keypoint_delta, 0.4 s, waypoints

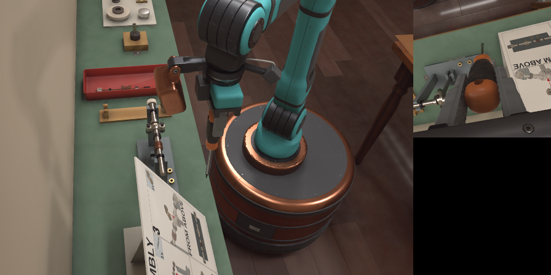R 62 561 527, -1 100 0, 20 0 -98, 31. Camera 1684, 6 75 66, 100 -8 0

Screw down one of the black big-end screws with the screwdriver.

R443420500506501470493501531
